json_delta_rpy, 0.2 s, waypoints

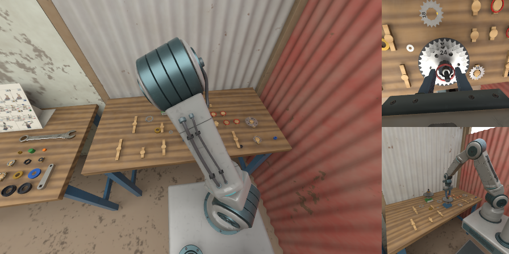R 490 95 153, 1 -9 -100, 1 -100 9, 40. Base. Head -7 52. Camera -2 141 730, 61 -7 -79, -12 -99 0

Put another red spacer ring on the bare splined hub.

{"arm": {"position": {"x": 0.0, "y": -0.2, "z": -3.3}, "rotation": {"roll": 0.0, "pitch": -0.1, "yaw": 0.0}, "grip": 0.27}, "base": {"forward": -0.1, "left": 0.0, "turn_left": 0.0}}
